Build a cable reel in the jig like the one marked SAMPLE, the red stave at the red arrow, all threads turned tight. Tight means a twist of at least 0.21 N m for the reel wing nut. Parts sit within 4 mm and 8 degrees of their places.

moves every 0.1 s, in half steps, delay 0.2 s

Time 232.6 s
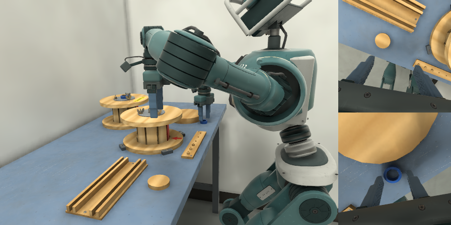C515 R541600561500600501572499570047e608534594 L489551434500600500516500599080e506506361

hold
hold
R501500501500500500460
R501500501500500500460
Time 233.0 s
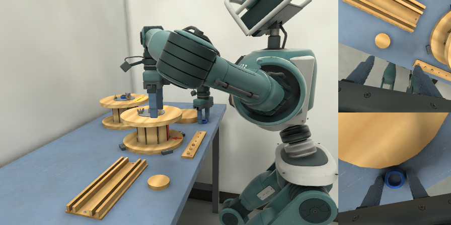C515 R541602561500600500572500570047e607534594 L489551434500600500516500599080e506506361

R500500500500500500460
R500500500500500500462
hold
hold
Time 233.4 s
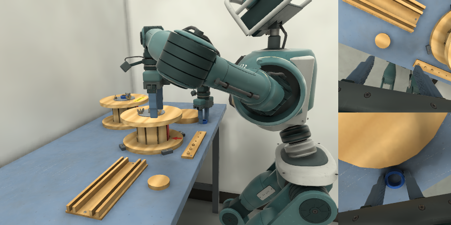C515 R541602561500600501572500570037e608534594 L489551434500600500516500599080e506506361

R499480499
R493458493
R475446477e468482502 Le500500500
R455444460
R440442450
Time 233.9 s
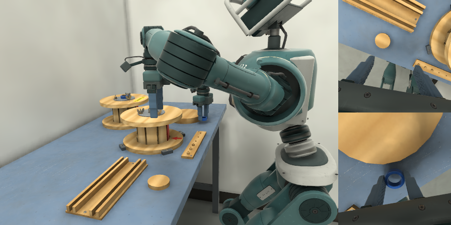C515 R539595559500600500572500570037e605532594 L489551434500600500516500599080e506506361

R436440445
R436440443
R436442443
R435442444499500501500e413466473
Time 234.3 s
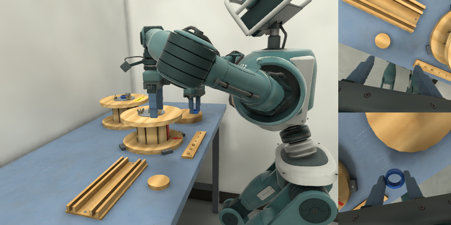C515 R524580545500600501572499570037e585526593 L489551434500600500516500599080e506506361

R433444443e417460466
R430448440
R429456439
R426462436
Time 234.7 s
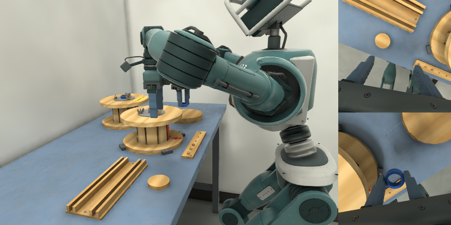C515 R511569534500600500572499570037e566519585 L489551434500600500516500599080e506506361

R427468434
R429476436
R429484439
R427494437
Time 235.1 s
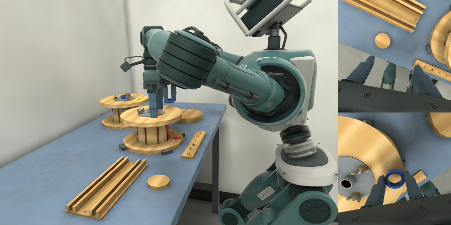C515 R495562519500600500572499570037e548514572 L489551434500600500516500599080e506506361

R430500440
R446504455
R468508473
R486506489
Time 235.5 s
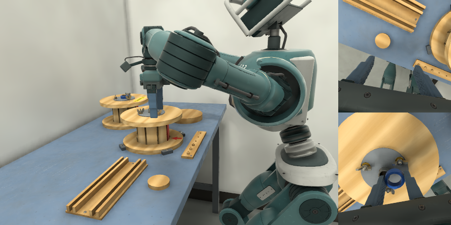C515 R481561507501600500572499570037e536514558 L489551434500600500516500599080e506506361

hold
hold
hold
R500508500
R500514500501500499500e499498499
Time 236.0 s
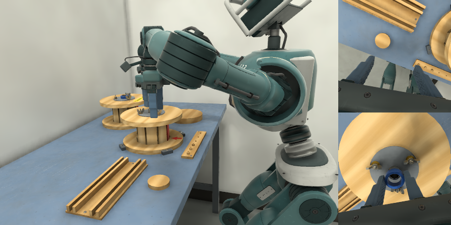C515 R479562505500600500572500570037e535514556 L489551434500600500516500599080e506506361

R499516501
R499514501
R500516500
R500516500
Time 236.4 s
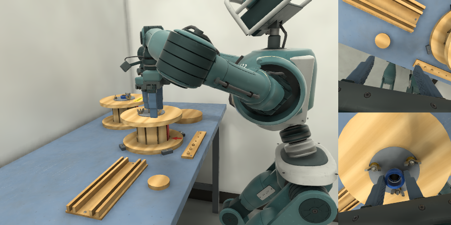C515 R479565505501600501572499570037e534515556 L489551434500600500516500599080e506506361

R500516500
R500516500
R500510500
hold
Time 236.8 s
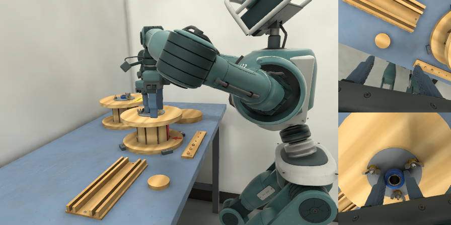C515 R479568505501600501572499570037e534516556 L489551434500600500516500599080e506506361

hold
R500504500501500501510
R500504500501500501506
R500502500500500500500
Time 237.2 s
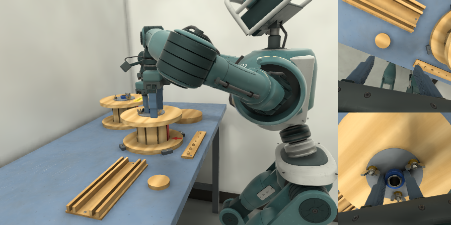C515 R479569505500600501572499570045e534517556 L489551434500600500516500599080e506506361

hold
R501488501
R501466501
R514452511
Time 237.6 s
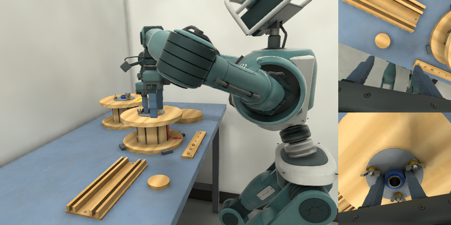C515 R479567505500600501572499570043e534516556 L489551434500600500516500599080e506506361

R536456526
R559466545500500500537
R577476558
R585482564499500499500
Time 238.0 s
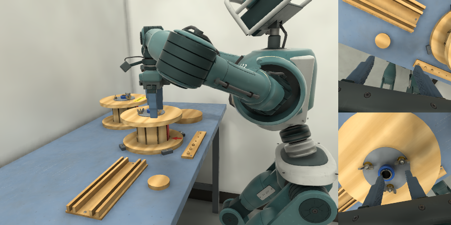C515 R488559513500600501572499570052e540512563 L489551434500600500516500599080e506506361

R587484565
R586484567e585496564
R587484565
R585484564
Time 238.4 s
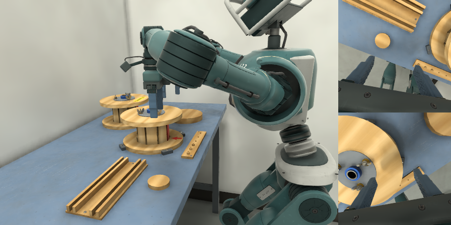C515 R507555527500600501572500570080e557512579 L489551434500600500516500599080e506506361

R585484564499500499500
R574486556
R555490541
R532494524
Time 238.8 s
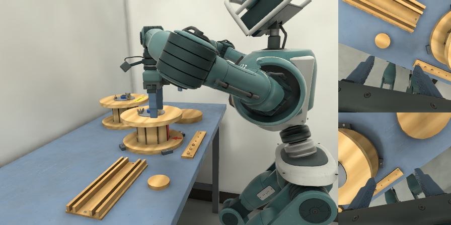C515 R523552539499600500572501570080e577515589 L489551434500600500516500599080e506506361

hold
R501500501
hold
hold
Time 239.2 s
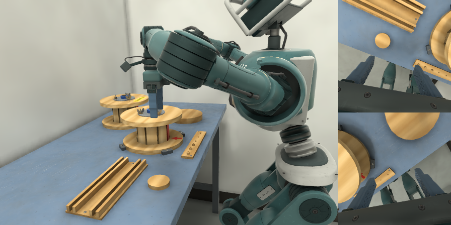C515 R527551542500600500572500570080e582516590 L489551434500600500516500599080e506506361

hold
hold
hold
hold
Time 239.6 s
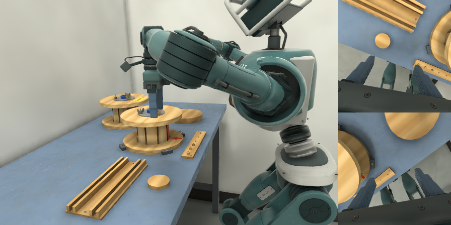C515 R527551542500600500572500570080e582516590 L489551434500600500516500599080e506506361

hold
hold
hold
hold
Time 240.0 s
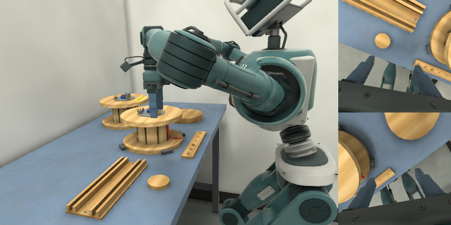C515 R527551542500600500572500570080e582516590 L489551434500600500516500599080e506506361

done
